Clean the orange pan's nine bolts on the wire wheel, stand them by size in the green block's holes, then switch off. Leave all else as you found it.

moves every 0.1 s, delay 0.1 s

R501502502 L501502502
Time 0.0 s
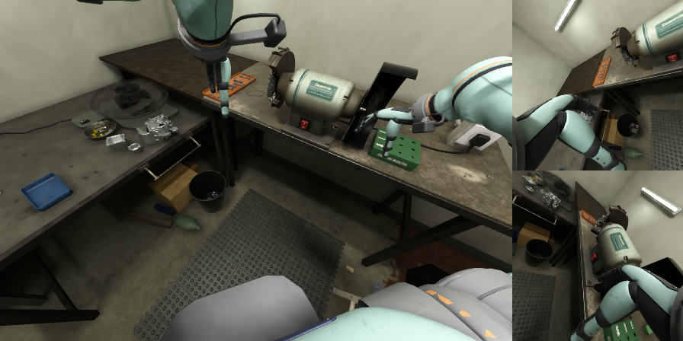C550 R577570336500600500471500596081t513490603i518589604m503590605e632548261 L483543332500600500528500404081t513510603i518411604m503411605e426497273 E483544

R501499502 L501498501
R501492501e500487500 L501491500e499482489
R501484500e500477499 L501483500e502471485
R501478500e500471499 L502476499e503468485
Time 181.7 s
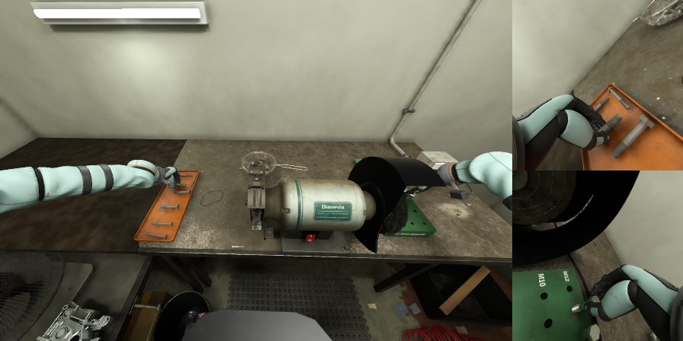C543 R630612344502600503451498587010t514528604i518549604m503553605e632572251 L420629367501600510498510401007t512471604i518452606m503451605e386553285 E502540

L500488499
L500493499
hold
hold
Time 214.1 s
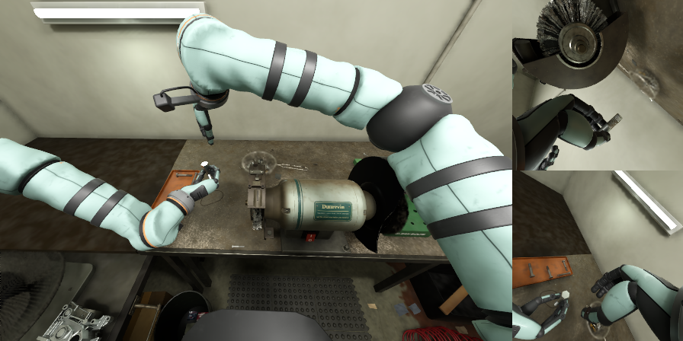C543 R472555337500600500458500591028t513520605i518559606m504560606e553531304 L466584339483509598402511482007t512471605i518452606m503451605e397533292 E502540

R486511503501501501500 L499493496e490490487
R493507502
R498503501
hold
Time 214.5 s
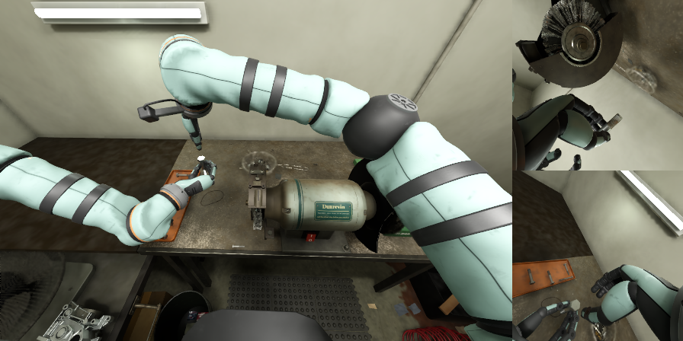C543 R464560339500600500459500591028t513520605i518559606m504560606e547534304 L464580339484506598401503484007t512471605i518452606m503451605e394530288 E502540

hold
hold
hold
hold
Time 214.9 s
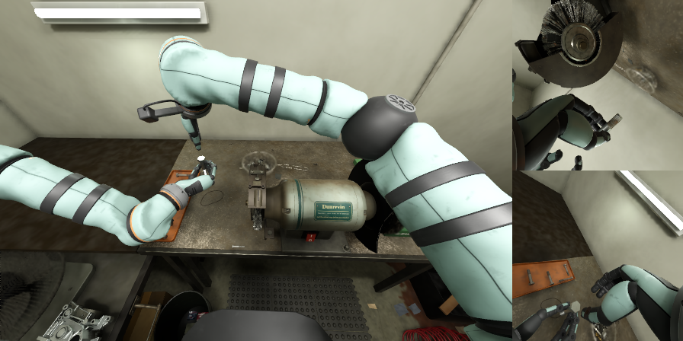C543 R464560339499600500459499591028t513520605i518559606m504560606e546534304 L464580339484506598401503483007t512471605i518452606m503451605e394530288 E502540

R502500498 L502500499
L502500499500500501500
hold
hold
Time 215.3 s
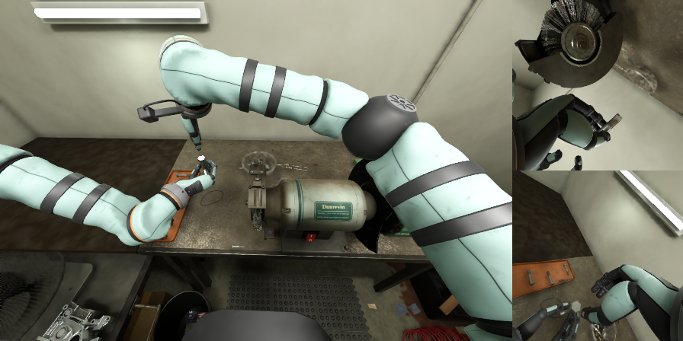C543 R464559339499600500459499591028t513520605i518559606m504560606e547534304 L465580339484506598401503483007t512471605i518452606m503451605e394530288 E502540

hold
hold
hold
hold
